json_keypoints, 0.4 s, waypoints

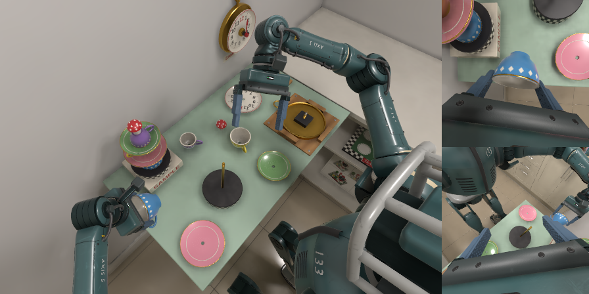R 401 -95 1119, -43 62 -65, 57 75 33, 110. L 531 229 908, 10 -35 -93, -97 18 -17, 85. Base. Camera 229 232 1608, 34 -38 -86, -73 -68 1
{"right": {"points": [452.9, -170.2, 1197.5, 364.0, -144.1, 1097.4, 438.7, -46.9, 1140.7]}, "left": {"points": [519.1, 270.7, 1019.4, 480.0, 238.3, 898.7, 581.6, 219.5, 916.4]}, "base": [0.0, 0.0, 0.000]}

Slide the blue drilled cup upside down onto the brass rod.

{"right": {"points": [517.2, -115.0, 1171.5, 415.0, -46.6, 1112.4, 519.3, 20.1, 1152.2]}, "left": {"points": [516.0, 287.7, 1118.2, 504.4, 208.6, 1016.9, 592.7, 208.2, 1051.5]}, "base": [0.1, -0.1, 0.000]}
